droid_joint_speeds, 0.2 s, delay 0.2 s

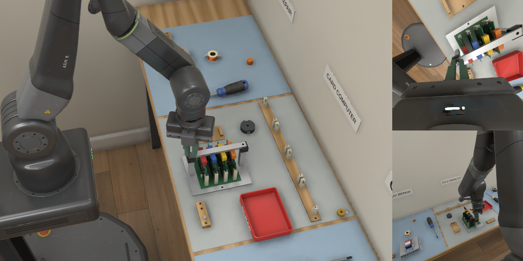R joints -3 32 112 0 36 -64, 424 -48 112, 0 0 -100, 92 -39 0, 8. Torso joints 486. Base. Camera 255 -790 1121, 15 62 -77, 97 -24 0

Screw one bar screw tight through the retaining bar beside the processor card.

[0.00, 0.00, 0.00, 0.00, 0.01, 2.10, 1.00, 0.000, 0.000, 0.000, 0.00]
